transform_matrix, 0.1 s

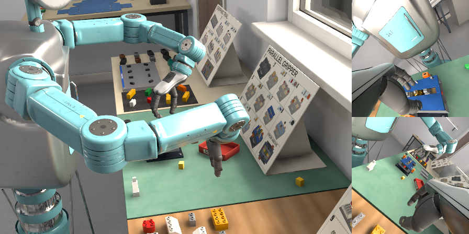R 524 -320 132, 0 0 -100, 2 100 0, 18, tips 15 24 124, 15 70 126, 6 43 74. L 444 60 128, -4 -2 -100, 87 50 -5, 37, tips 15 -21 125, 24 -73 126, 6 -73 125. Base. Camera 305 -1354 773, 11 90 -42, 99 -15 -6
right matrix: -1.000 0.018 -0.004 0.524 0.018 1.000 -0.001 -0.320 0.004 -0.001 -1.000 0.132; gripper: 0.018; thumb: 0.015 0.024 0.124; index: 0.015 0.070 0.126; middle: 0.006 0.043 0.074
left matrix: -0.499 0.866 -0.042 0.444 0.867 0.498 -0.022 0.060 0.002 -0.047 -0.999 0.128; gripper: 0.037; thumb: 0.015 -0.021 0.125; index: 0.024 -0.073 0.126; middle: 0.006 -0.073 0.125
base: 0.000 0.000 0.000

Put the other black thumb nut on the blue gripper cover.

right matrix: -1.000 0.018 -0.003 0.524 0.018 1.000 -0.001 -0.319 0.003 -0.001 -1.000 0.132; thumb: 0.015 0.023 0.124; middle: 0.006 0.044 0.074
left matrix: -0.499 0.866 -0.041 0.444 0.867 0.498 -0.022 0.060 0.001 -0.046 -0.999 0.128; gripper: 0.038
